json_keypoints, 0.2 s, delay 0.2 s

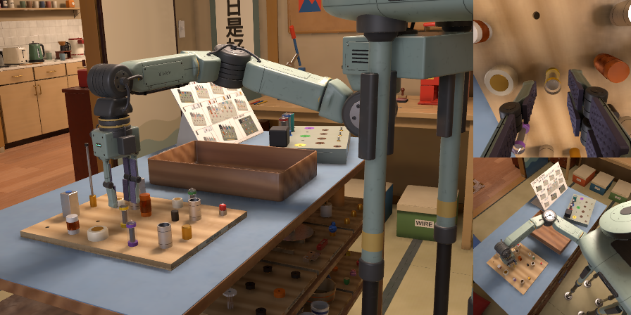R 455 534 83, 0 0 -100, 13 -99 0, 34. Base. Camera -557 1004 439, 77 -59 -25, -62 -78 -4
{"arm": {"points": [454.6, 534.1, 202.9, 451.1, 560.8, 82.9, 458.3, 507.3, 82.9]}, "base": [0.0, 0.0, 0.000]}

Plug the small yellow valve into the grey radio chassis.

{"arm": {"points": [454.2, 533.2, 177.9, 451.1, 556.0, 57.9, 457.2, 510.4, 57.9]}, "base": [0.0, -0.2, 0.000]}
